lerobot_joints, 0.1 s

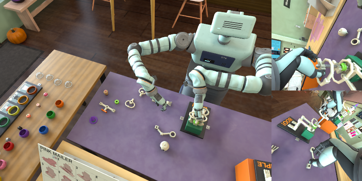R joints 76 77 -45 102 132 -80 -7, 547 -219 150, 0 0 -100, 34 94 0, 21, tips 13 23 105, 18 57 106, 4 56 105. L joints 126 30 -82 93 120 -136 134, 544 -4 216, 3 40 -92, -99 -9 -7, 40, tips 14 -17 105, 19 -68 106, 3 -71 105. Torso joints 128. Base. Camera 1065 -72 1098, -49 -28 -82, -41 91 -7
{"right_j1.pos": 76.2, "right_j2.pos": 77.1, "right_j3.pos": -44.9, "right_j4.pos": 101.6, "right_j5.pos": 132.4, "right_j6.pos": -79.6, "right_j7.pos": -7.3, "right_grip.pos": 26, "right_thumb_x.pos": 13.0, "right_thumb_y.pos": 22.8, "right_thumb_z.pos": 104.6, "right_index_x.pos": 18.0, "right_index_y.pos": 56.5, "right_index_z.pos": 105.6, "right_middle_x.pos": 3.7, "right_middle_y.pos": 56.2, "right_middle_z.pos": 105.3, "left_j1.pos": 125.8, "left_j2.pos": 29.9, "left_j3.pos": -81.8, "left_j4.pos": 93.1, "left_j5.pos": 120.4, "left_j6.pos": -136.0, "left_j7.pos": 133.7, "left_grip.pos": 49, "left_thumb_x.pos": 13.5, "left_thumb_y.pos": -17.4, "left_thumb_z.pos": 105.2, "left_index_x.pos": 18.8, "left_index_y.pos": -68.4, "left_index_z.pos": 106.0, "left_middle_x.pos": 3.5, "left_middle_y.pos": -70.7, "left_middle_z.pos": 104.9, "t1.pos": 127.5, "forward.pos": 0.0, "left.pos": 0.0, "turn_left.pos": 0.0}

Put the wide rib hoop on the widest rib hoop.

{"right_j1.pos": 76.3, "right_j2.pos": 77.2, "right_j3.pos": -44.9, "right_j4.pos": 101.6, "right_j5.pos": 132.5, "right_j6.pos": -79.7, "right_j7.pos": -7.2, "right_grip.pos": 27, "right_thumb_x.pos": 12.8, "right_thumb_y.pos": 22.6, "right_thumb_z.pos": 104.6, "right_index_x.pos": 17.3, "right_index_y.pos": 56.8, "right_index_z.pos": 105.2, "right_middle_x.pos": 3.7, "right_middle_y.pos": 56.0, "right_middle_z.pos": 105.2, "left_j1.pos": 122.7, "left_j2.pos": 29.1, "left_j3.pos": -82.0, "left_j4.pos": 94.3, "left_j5.pos": 117.6, "left_j6.pos": -135.9, "left_j7.pos": 135.4, "left_grip.pos": 31, "left_thumb_x.pos": 15.2, "left_thumb_y.pos": -30.1, "left_thumb_z.pos": 102.9, "left_index_x.pos": 17.8, "left_index_y.pos": -57.3, "left_index_z.pos": 104.6, "left_middle_x.pos": 3.5, "left_middle_y.pos": -71.5, "left_middle_z.pos": 104.7, "t1.pos": 126.9, "forward.pos": 0.0, "left.pos": 0.0, "turn_left.pos": 0.0}
